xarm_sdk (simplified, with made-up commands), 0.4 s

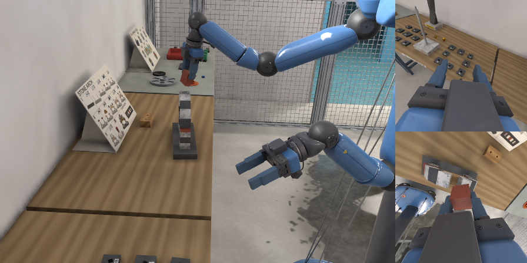R 709 -350 319, 15 -12 -98, 57 -80 18, 44. L 511 391 291, 86 35 -37, 38 -93 0, 62. Base. Camera 612 1211 796, 3 -90 -43, -100 -5 3
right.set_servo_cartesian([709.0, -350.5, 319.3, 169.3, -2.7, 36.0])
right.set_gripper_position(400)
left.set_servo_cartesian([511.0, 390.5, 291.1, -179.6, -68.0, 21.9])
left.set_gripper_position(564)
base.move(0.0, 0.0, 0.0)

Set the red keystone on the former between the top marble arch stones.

right.set_servo_cartesian([713.4, -343.6, 311.9, 174.2, 8.2, 63.4])
right.set_gripper_position(268)
left.set_servo_cartesian([510.7, 390.7, 291.2, -179.6, -68.0, 21.9])
base.move(0.0, 0.1, 0.0)
